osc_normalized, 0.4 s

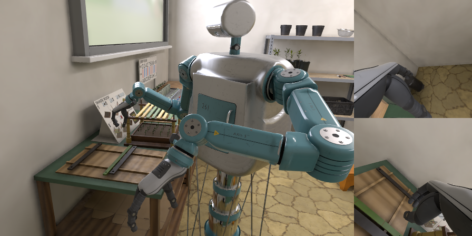R 260 -555 991, 0 0 -100, 66 -75 0, 21, tips 16 29 124, 21 65 125, 4 65 125. L 515 211 1052, 0 0 -100, -100 0 0, 96, tips 15 12 123, 21 -106 124, 4 -106 125. Base. Camera 770 628 1456, -57 -76 -32, -80 60 3

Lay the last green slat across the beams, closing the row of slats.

[0.195, 0.281, -0.570, 0.000, 0.000, 0.000, 0.55, 0.000, 0.000, 0.000, 0.000, 0.000, 0.000, 0.000, 0.000, 0.000, 0.000, 0.000, 0.000, 0.000, 0.000, 0.000, -1.00, 0.000, 0.000, 0.000, 0.000, 0.000, 0.000, 0.000, 0.000, 0.000, 0.000, 0.000, 0.000]
